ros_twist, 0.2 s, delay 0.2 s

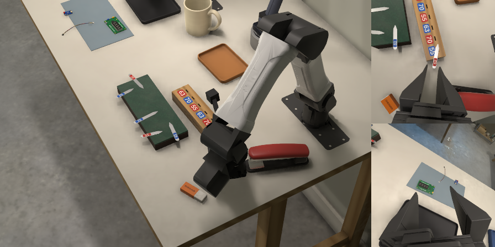R 292 -306 120, 78 8 -62, 45 -76 47, 75. L 318 278 51, -20 -53 -82, -94 35 0, 26. Camera 754 1011 1072, -28 -60 -75, -88 47 -4

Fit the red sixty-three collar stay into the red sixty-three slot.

right_twist: {linear: {x: 0.000, y: 0.000, z: 0.000}, angular: {x: 0.00, y: 0.00, z: 0.00}}
right_gripper: {position: 0.075}
left_twist: {linear: {x: 0.003, y: 0.002, z: -0.001}, angular: {x: -0.05, y: 0.04, z: 0.01}}
left_gripper: {position: 0.026}
